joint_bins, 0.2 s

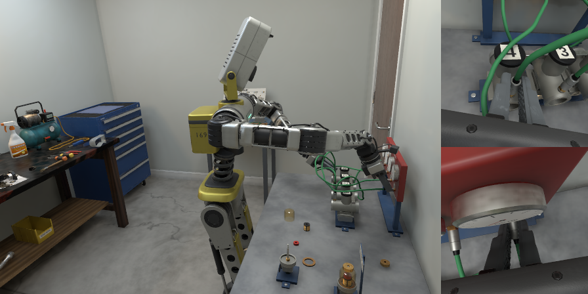R joints 88 13 -104 68 64 -63 -110, 620 -61 169, 50 -5 -86, -8 -100 1, 11. L joints 50 66 -90 122 -13 -38 86, 456 194 124, 81 -31 -50, -37 -93 -2, 11. Torso joints 477. Base. Camera 307 -1204 725, -25 91 -32, 97 24 -7

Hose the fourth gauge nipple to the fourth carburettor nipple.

129 130 128 133 129 126 130 1 128 129 129 131 128 127 128 0 128 128 128 128
